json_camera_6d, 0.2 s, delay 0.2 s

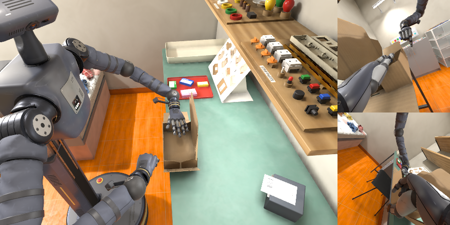R -79 232 864, 25 44 86, -5 -88 46, 18, tips 15 23 124, 15 69 125, 6 44 74, -10 40 66, -21 39 59. L 23 113 1075, -3 99 11, -18 -11 98, 28, tips 56 -104 74, 27 -144 97, 4 -150 106, -18 -145 97, -40 -122 86. Base. Camera 1664, -4 -73 -68
{"right": {"position": [-0.079, 0.232, 0.864], "rotation": [-0.967, 0.159, 0.197, -0.051, -0.884, 0.465], "gripper": 0.018, "thumb": [0.015, 0.023, 0.124], "index": [0.015, 0.069, 0.125], "middle": [0.006, 0.044, 0.074], "ring": [-0.010, 0.040, 0.066], "little": [-0.021, 0.039, 0.059]}, "left": {"position": [0.023, 0.113, 1.075], "rotation": [-0.983, -0.011, -0.186, -0.184, -0.113, 0.977], "gripper": 0.028, "thumb": [0.056, -0.104, 0.074], "index": [0.027, -0.144, 0.097], "middle": [0.004, -0.150, 0.106], "ring": [-0.018, -0.145, 0.097], "little": [-0.040, -0.122, 0.086]}, "base": [0.000, 0.000, 0.000]}

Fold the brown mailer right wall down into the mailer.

{"right": {"position": [-0.061, 0.288, 0.813], "rotation": [-0.952, 0.125, 0.280, -0.062, -0.972, 0.225], "gripper": 0.020, "thumb": [0.015, 0.022, 0.125], "index": [0.015, 0.072, 0.125], "middle": [0.006, 0.044, 0.074], "ring": [-0.010, 0.040, 0.066], "little": [-0.021, 0.039, 0.060]}, "left": {"position": [0.021, 0.126, 1.086], "rotation": [-0.976, -0.043, -0.214, -0.208, -0.125, 0.970], "gripper": 0.028, "thumb": [0.053, -0.104, 0.075], "index": [0.027, -0.143, 0.097], "middle": [0.004, -0.153, 0.102], "ring": [-0.018, -0.145, 0.097], "little": [-0.041, -0.120, 0.089]}, "base": [0.000, 0.000, 0.000]}
